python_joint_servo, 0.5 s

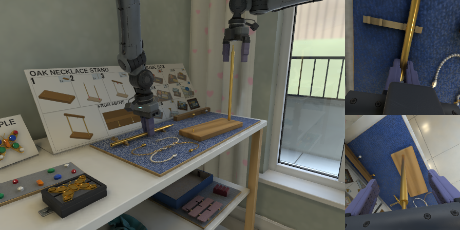R joints -40 20 -22 130 0 -86 -46, 167 -172 1095, 0 1 -100, -97 25 0, 94. L joints 24 22 -81 50 -29 -20 10, 313 178 824, 1 -14 -99, -100 -8 0, 12. Torso joints 781. Base. Camera -369 731 1108, 69 -69 -24, -71 -71 0
right.servo_j([-0.700, 0.344, -0.388, 2.273, 0.000, -1.498, -0.802])
right.gripper.move(0.094)
left.servo_j([0.420, 0.390, -1.418, 0.873, -0.512, -0.342, 0.180])
left.gripper.move(0.012)
torso.move(0.781)
base.move(0.000, 0.000, 0.000)

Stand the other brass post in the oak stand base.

right.servo_j([-0.701, 0.344, -0.387, 2.274, 0.000, -1.498, -0.803])
left.servo_j([0.379, 0.578, -1.361, 1.234, -0.536, -0.400, 0.263])
left.gripper.move(0.000)
